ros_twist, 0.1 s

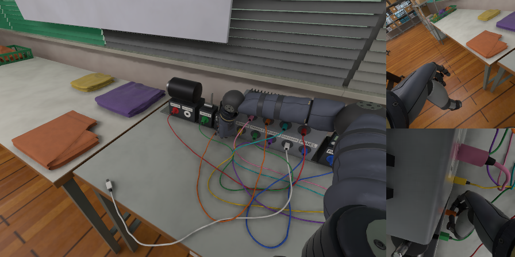R 591 -454 841, 84 -4 -55, -54 -20 -82, 1, tips 14 36 105, 18 59 109, 6 45 63, -10 43 56, -22 42 51. L 428 384 1090, 9 -24 -97, -94 -34 -1, 51, tips 15 -2 124, 15 -92 125, 6 -43 74, -10 -40 66, -21 -39 59. Base. Head -31 38. Camera 123 -41 1306, 68 -41 -61, -51 -86 0

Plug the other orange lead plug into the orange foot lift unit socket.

right_twist: {linear: {x: 0.000, y: -0.002, z: -0.006}, angular: {x: 0.01, y: 0.02, z: -0.04}}
right_gripper: {position: 0.000}
right_thumb: {thumb_x: 0.000, thumb_y: 0.000, thumb_z: 0.000}
right_index: {index_x: 0.000, index_y: 0.000, index_z: 0.000}
right_middle: {middle_x: 0.000, middle_y: 0.000, middle_z: 0.000}
right_ring: {ring_x: 0.000, ring_y: 0.000, ring_z: 0.000}
right_little: {little_x: 0.000, little_y: 0.000, little_z: 0.000}
left_twist: {linear: {x: 0.000, y: 0.000, z: 0.000}, angular: {x: 0.00, y: 0.00, z: 0.00}}
left_gripper: {position: 0.051}
left_thumb: {thumb_x: 0.000, thumb_y: 0.000, thumb_z: 0.000}
left_index: {index_x: 0.000, index_y: 0.000, index_z: 0.000}
left_middle: {middle_x: 0.000, middle_y: 0.000, middle_z: 0.000}
left_ring: {ring_x: 0.000, ring_y: 0.000, ring_z: 0.000}
left_little: {little_x: 0.000, little_y: 0.000, little_z: 0.000}
cmd_vel: {linear: {x: 0.000, y: 0.000}, angular: {z: 0.00}}
head: {pan: 0.00, tilt: 0.00}
